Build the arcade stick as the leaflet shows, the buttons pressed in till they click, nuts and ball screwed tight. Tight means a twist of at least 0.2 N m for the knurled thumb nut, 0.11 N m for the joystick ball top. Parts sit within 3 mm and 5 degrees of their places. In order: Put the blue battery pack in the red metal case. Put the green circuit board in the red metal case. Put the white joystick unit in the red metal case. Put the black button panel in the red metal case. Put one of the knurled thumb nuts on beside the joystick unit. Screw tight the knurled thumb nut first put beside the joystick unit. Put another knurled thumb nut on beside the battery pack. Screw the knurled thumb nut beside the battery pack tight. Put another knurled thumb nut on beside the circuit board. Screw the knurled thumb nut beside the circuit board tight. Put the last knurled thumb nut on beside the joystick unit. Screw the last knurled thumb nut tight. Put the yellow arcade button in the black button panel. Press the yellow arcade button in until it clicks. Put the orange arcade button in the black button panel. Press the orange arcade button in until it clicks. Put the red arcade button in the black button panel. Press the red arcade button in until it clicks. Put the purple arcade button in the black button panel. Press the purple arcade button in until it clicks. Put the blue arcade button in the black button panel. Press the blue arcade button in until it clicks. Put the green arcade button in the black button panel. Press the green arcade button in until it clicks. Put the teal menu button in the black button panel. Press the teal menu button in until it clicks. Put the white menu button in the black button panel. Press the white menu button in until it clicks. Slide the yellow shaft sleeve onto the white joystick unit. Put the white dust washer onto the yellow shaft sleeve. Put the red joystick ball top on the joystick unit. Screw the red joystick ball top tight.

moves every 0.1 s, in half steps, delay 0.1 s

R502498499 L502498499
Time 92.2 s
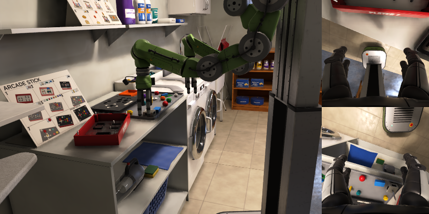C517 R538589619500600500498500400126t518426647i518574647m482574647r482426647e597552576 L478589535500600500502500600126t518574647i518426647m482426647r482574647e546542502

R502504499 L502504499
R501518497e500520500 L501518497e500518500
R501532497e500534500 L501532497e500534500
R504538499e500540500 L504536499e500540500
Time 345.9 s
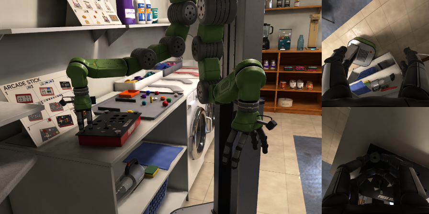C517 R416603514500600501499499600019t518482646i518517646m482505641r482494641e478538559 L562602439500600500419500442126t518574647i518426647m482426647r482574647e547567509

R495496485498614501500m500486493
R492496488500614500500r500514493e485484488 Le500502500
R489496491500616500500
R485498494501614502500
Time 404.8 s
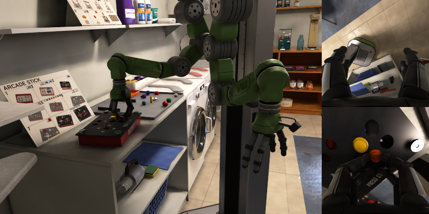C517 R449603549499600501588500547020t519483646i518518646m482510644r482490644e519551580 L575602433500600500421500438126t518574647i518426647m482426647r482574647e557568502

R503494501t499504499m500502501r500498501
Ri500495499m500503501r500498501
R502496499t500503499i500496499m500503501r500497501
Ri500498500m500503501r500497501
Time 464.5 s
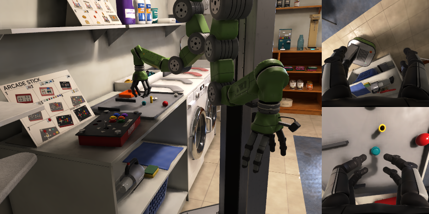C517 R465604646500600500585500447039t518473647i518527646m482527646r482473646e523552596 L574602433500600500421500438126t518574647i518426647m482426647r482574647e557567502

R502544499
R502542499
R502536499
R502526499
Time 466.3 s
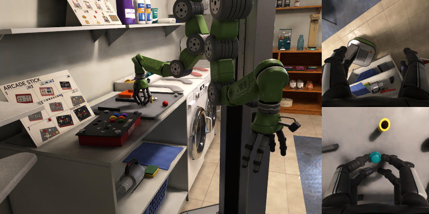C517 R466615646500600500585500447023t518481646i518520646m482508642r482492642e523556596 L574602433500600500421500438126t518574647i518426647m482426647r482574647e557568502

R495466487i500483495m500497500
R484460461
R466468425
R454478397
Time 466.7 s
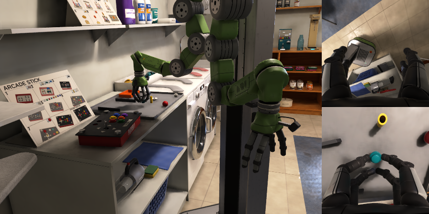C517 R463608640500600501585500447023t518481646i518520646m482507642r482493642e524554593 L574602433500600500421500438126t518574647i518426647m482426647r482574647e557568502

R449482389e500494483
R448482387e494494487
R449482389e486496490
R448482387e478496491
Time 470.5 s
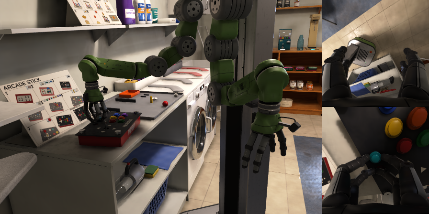C517 R419603545500600500585500447023t518481646i518520646m482507642r482493642e491548571 L574602433500600500421500438126t518574647i518426647m482426647r482574647e557567502

hold
hold
Rt500506498i500491497m500499499r500501499
R503500501t500499500i500499500m500499500r500501500
Ri500501500m500501500r500499500
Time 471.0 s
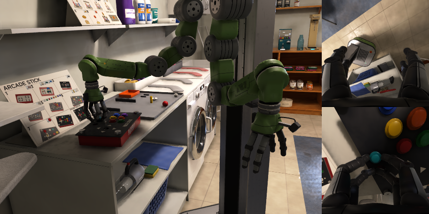C517 R419603545500600500585500447024t518481646i518521646m482507642r482493642e491548571 L574602433500600500421500438126t518574647i518426647m482426647r482574647e557567502

Rt500499500i500501500m500502500r500498500
R501500502t500498500i500502500m500503500r500497500
Rt500497500i500502500m500503500r500497500
Ri500502500
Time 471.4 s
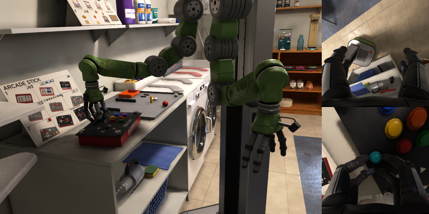C517 R419603545500600500585500447029t518478647i518523647m482509642r482491642e491548571 L574602433500600500421500438126t518574647i518426647m482426647r482574647e557567502

Rt500501500
R502494499t500501500
R504486499
R504486499i500499500m500507502r500494502
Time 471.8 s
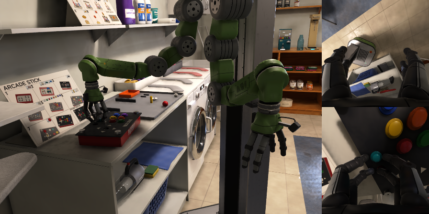C517 R419603545500600500585500447030t518478646i518524647m482511642r482489642e491548571 L574602433500600500421500438126t518574647i518426647m482426647r482574647e557567502

Rm500509503r500491503
R502498499t500499500m500509503r500491503
Rm500506502r500493502
Rm500504501
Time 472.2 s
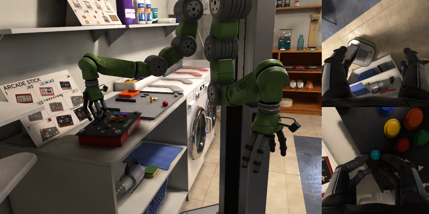C517 R419601544500600500585500447030t518477646i518523647m482519645r482481645e491548571 L574602433500600500421500438126t518574647i518426647m482426647r482574647e557567502

Rt500505500i500495500m500497501r500503501
Rt500505500r500503501
R503500501t500505500i500495500r500504500
R503502501t500505500i500495500m500496500r500505500
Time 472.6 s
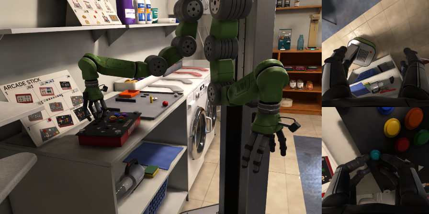C517 R419602544500600500585500447022t518481646i518519647m482518647r482481647e491548571 L574602433500600500421500438126t518574647i518426647m482426647r482574647e557567502

R501504502t500503499i500495498m500494498r500505498
R501506502t500511495i500483493m500483493r500517493
R503510501t500502499i500497499m500497499r500502499
R503512501t500504499i500495499m500497499r500503499
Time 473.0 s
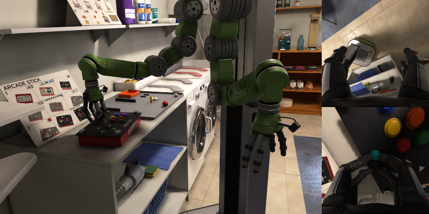C517 R419603544500600500585500447010t518487645i518513645m482507643r482492643e491548571 L574602433500600500421500438126t518574647i518426647m482426647r482574647e557567502

R503512501r500500501
R503512501m500499500
R501506502
R503498501
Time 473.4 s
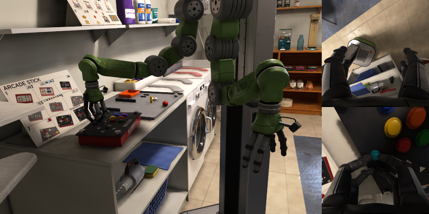C517 R419603544499600500585501447011t518486645i518513645m482508644r482492644e491548571 L575602433500600500421500438126t518574647i518426647m482426647r482574647e557567502

R503494501
R503494501t500504499i500494499m500499500
Ri500494498r500501500
Rt500503499i500494498m500498499
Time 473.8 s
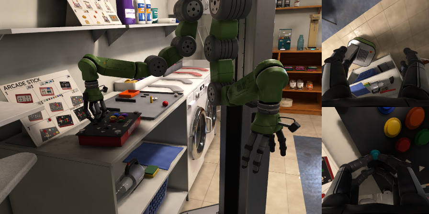C517 R419602544500600500585500447006t518489645i518511645m482508644r482492644e491548571 L574602433500600500421500438126t518574647i518426647m482426647r482574647e557567502

Rt500503499i500495498m500497499r500503499
R503490509500502500500t500501500i500497499m500499500r500501500
R510474522t500493502i500505501m500508502r500492502
R523472549500506500500t500484502i500515502m500517502r500483502
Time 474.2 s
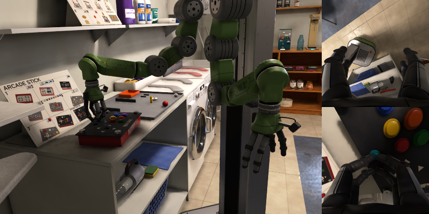C517 R420601545500600500584500446002t518491644i518508644m482507644r482492644e492548572 L574602433500600500421500438126t518574647i518426647m482426647r482574647e557567502

R544488584500510500500t500483501i500518502m500519502r500481502
R556498607499512498500
R562502616501512497500
R560504619501514497500
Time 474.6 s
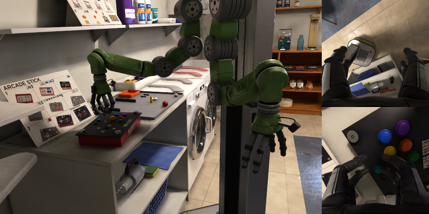C517 R429598564499600499580500440037t518473646i518526646m482526646r482474646e505552581 L574602433500600500421500438126t518574647i518426647m482426647r482574647e557567502

R560506619502514499500
R559504615502514499500
R560504617501514497500
R558504618501512497500
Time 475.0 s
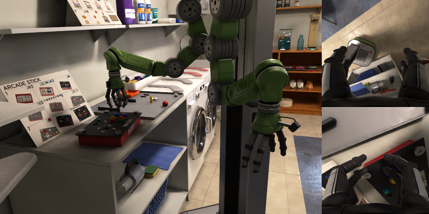C517 R442599589499600499574500432039t518473646i518527646m482527646r482473646e518554588 L574602433500600500421500438126t518574647i518426647m482426647r482574647e557567502

R555504621502512499500
R553504621502514499500
R549504623503514497500
R553504621503514497500
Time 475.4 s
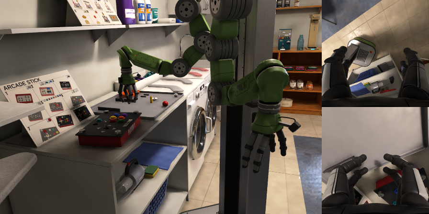C517 R453599615499600499567500425039t518473646i518527646m482527646r482472646e524553591 L574602433500600500421500438126t518574647i518426647m482426647r482574647e557567502

R560504617502512499500
R570504609502512499500e512492511
R580504603504512499500e511492509
R593504591502512499500e518494502
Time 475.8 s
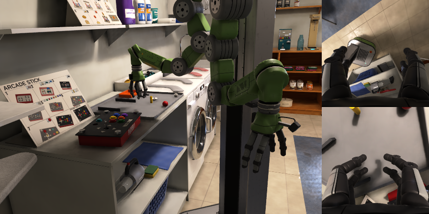C517 R466600639500600499560499420039t518473646i518527646m482527646r482472646e526552593 L574602433500600500421500438126t518574647i518426647m482426647r482574647e557567502

R608502575502512499500
R610502572501512497500
R598502582501514497500
R590504596503514497500
